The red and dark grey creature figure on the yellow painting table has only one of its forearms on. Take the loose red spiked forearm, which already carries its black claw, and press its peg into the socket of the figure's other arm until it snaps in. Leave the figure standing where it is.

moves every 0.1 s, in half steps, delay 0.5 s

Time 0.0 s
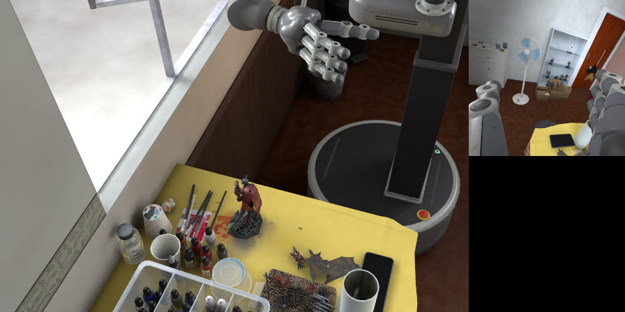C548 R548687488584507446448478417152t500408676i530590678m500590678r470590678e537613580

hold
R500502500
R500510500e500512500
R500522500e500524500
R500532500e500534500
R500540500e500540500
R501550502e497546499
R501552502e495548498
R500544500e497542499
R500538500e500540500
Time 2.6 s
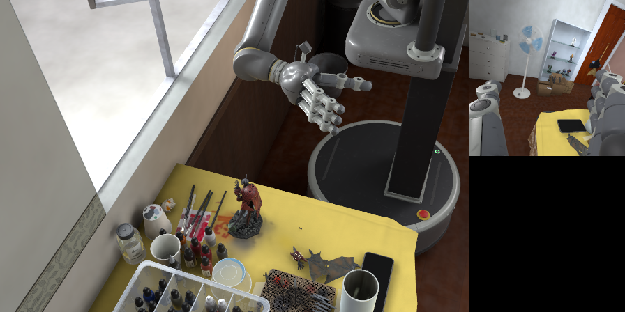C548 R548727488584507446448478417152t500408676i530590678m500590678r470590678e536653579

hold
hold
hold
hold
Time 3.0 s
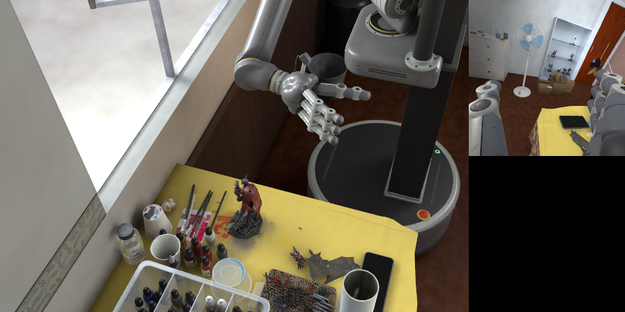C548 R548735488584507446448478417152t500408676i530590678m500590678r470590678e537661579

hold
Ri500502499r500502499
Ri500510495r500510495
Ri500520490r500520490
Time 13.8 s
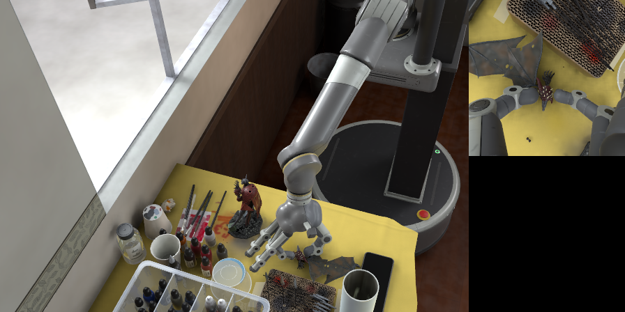C548 R515808432497593465402490481022t500475656i530622659m500520659r470622659e569692523

Rt500500499i500495504m500495497r500495504
Ri500493506r500493506
Rt500502499i500490508m500494497r500490508
Ri500495504m500495498r500495504
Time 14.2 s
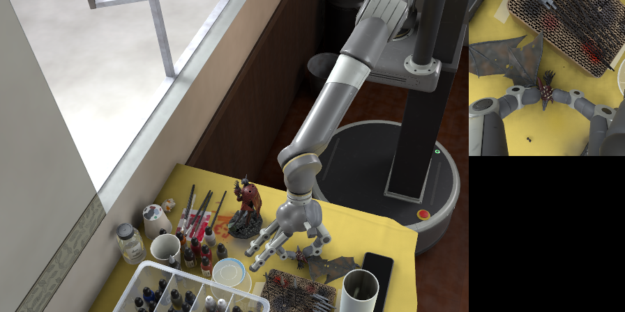C548 R515808432497593465402490481016t500479657i530624657m500518661r470624657e569692523

hold
Ri500500499r500499501
hold
hold
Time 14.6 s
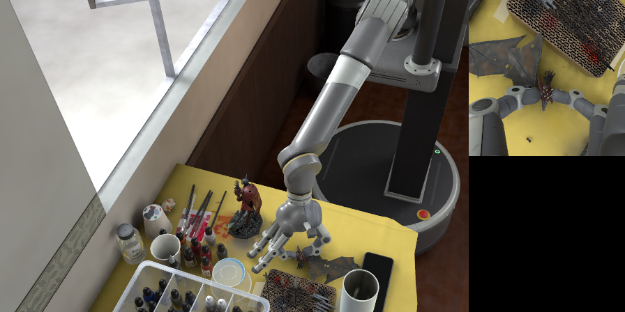C548 R515808432497593465402490481016t500478657i530616664m500517660r470616664e569692523

R501500502i500503498r500498501
R501496502
R503492501
R502490499t500502500i500504497m500497499r500497502
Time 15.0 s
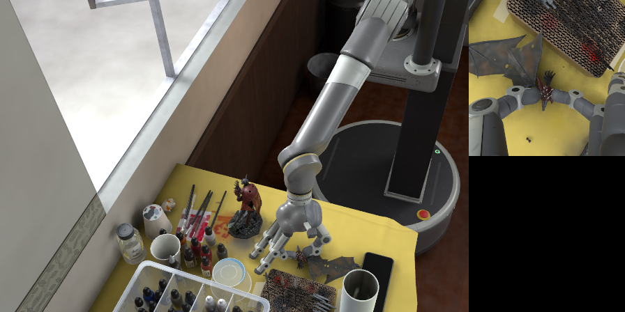C548 R515808432497593465402490481015t500478657i530610669m500517660r470613667e569692523

R500486500i500505496m500498499r500498501
R498480501i500506496r500499500
R500474500r500501499
R500474500i500506495r500501499
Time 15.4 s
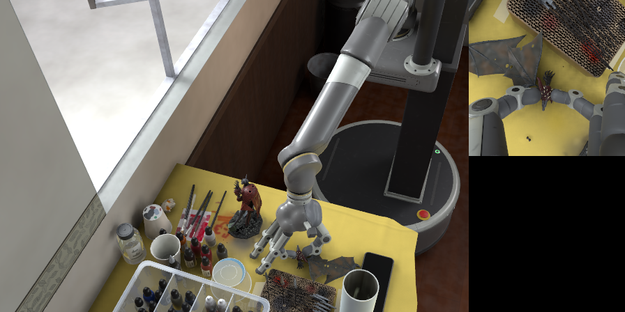C548 R515807432497594465402490481014t500479657i530609670m500516660r470611668e570692523

R501484502
hold
hold
hold
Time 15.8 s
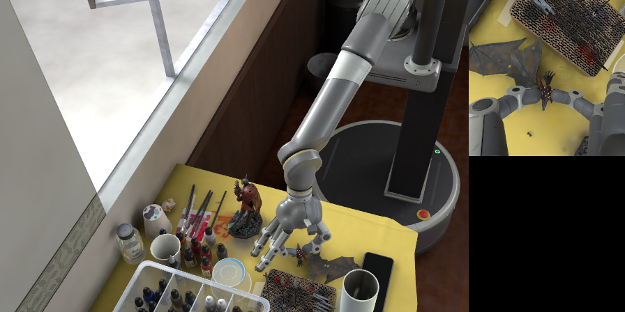C548 R515804432497593465402490481014t500479657i530610669m500517660r470608669e570690524

R511494513500498500500
R526490528
R538488541500494500500
R545494549500490500500
R547504553500488500500
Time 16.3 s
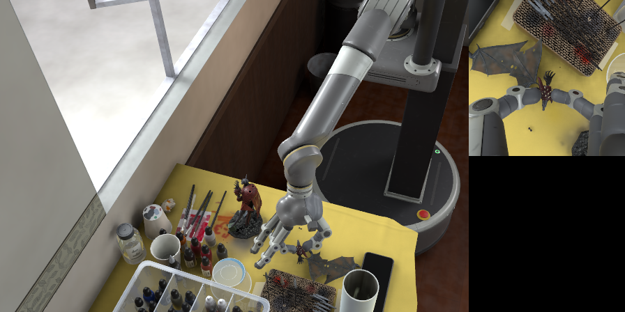C548 R515801432497593465402490481014t500479657i530610669m500517660r470609669e571688524

R546514551502488499500e509468522
R534524538502490499500i500506495m500496499e503484512
R523530525499494498500m500497499e493496505
R510528515499496498500e491504499
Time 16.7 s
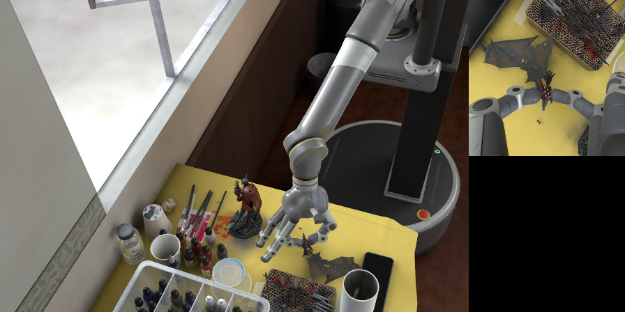C548 R520800438498593464403490479014t500479657i530610669m500517660r470609669e573682528

R505520507502498499500e494508496
R503514503r500501500
R503508501i500505496m500498499
R500504500t500501500i500502499m500499500r500499500
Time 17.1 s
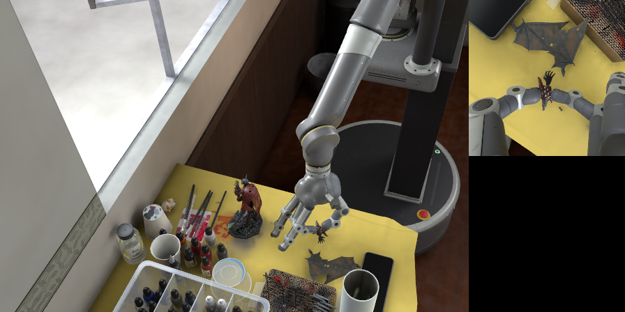C548 R529802448501593464405489471014t500479657i530610669m500517660r470609669e574674533

Rt500499500i500501500m500501500
Rt500497500m500502500r500500499
Rt500496500m500504500r500500501
Rt500495500m500505500r500500501
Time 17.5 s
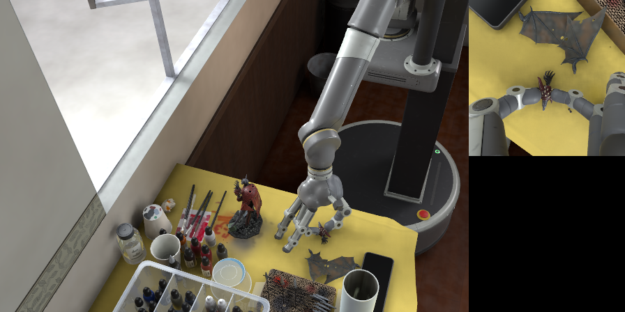C548 R531807450502594465405490469014t500479657i530610669m500517660r470610668e573675533

Rt500493500i500508494m500507500r500507495
Rt500497501i500511491r500510492
Ri500510492r500512490
Ri500509492r500509493
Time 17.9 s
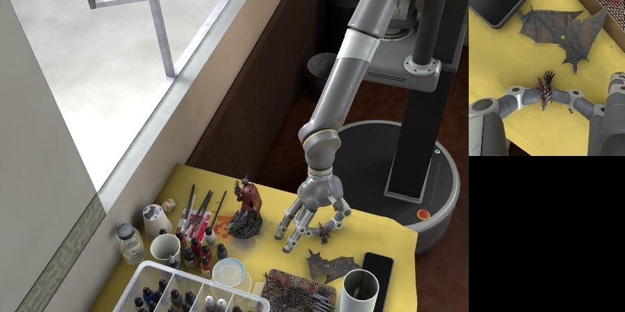C548 R531807450502594465405490469016t500478657i530610669m500517660r470609668e573675533

Ri500509492
Ri500509492e482496509
Re468494517
Ri500505496e464494518
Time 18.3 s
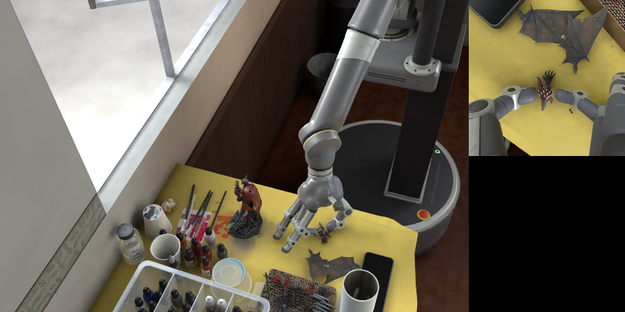C548 R531808450502594465405490469029t500472657i530614666m500524660r470616664e573676532

Ri500505496e464496518
Ri500503497e464498518
Ri500501499e466500518
Ri500501499e468500517
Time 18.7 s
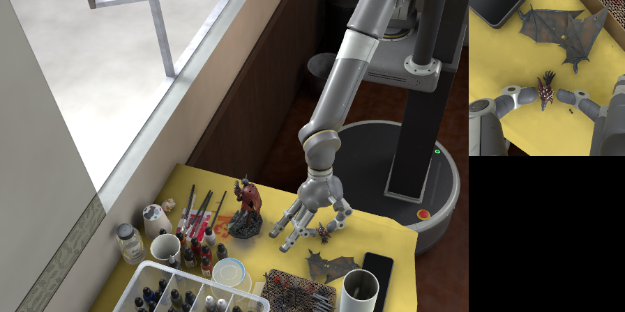C548 R531808450502594465405490469030t500472658i530619662m500525660r470625657e571675533

Re470502516
Re470502516
Re469504514
Re470504516
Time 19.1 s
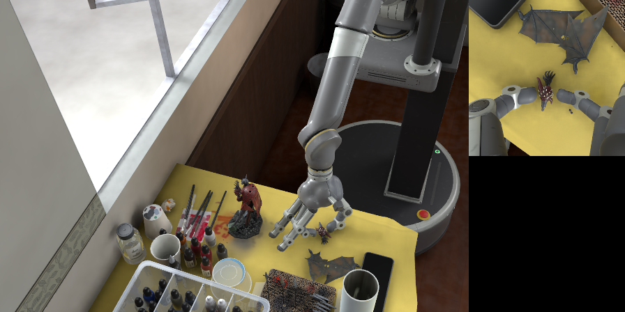C548 R531808450502594465405490469030t500472658i530624658m500525660r470625657e563675537

Re470506516
Re470506516
Re470506516
R500496500500502500500t500496500m500504500
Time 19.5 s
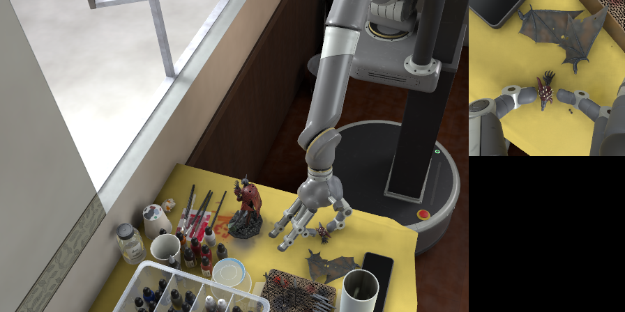C548 R531808450502594465405490469030t500472658i530623659m500525660r470625657e557675541

R501486497504506500500e503496501
R504480494509514501500e523492489
R503482490513524499500e544496474
R504486488517528500500e552504462
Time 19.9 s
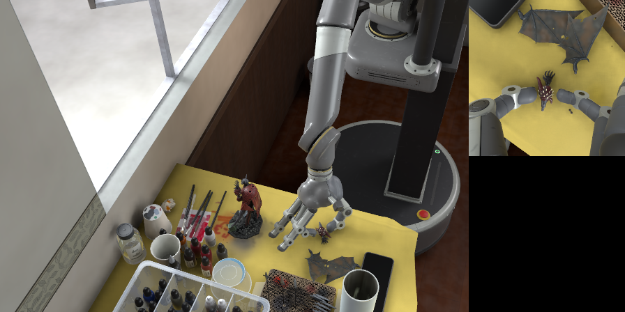C548 R531808450502594465405490469030t500472658i530623659m500525660r470625657e550676544

R503490486520530501500
R503494486520532501500
R504498488520532501500
R503498486518530502500
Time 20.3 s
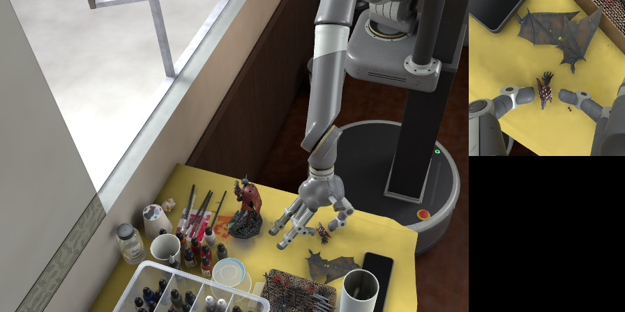C548 R531805449500595468404491474036t500469658i530623659m500529660r470625657e551676544

R503498486518530502500e520538464
R502500488518528502500
R503500490515524500500
R503500492511516500500
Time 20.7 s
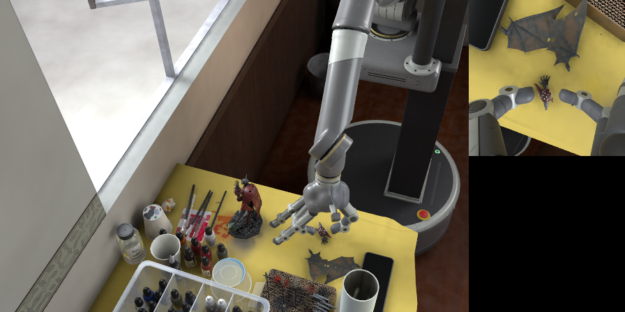C548 R532803447495598481400494496037t500469658i530623659m500529660r470625657e561678536

R501500497504508500500
hold
hold
hold
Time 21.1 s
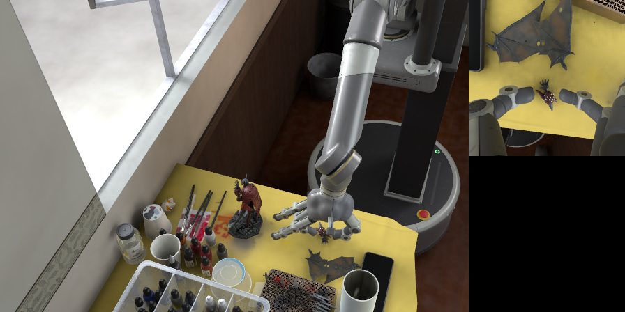C548 R532803444492600497402492518037t500469658i530623659m500529660r470625657e566686528

R500506500500498500500
R500514500500496500500
R502518499500496500500
R503518501500496500500
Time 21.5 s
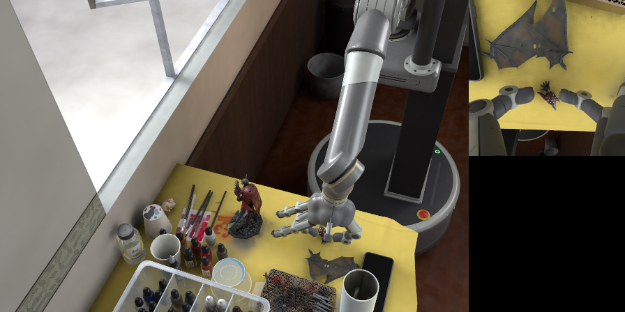C548 R532803443492600502404491526037t500469658i530623659m500529660r470625657e567689525

R501516502
R500512500
R500506500
R500502500
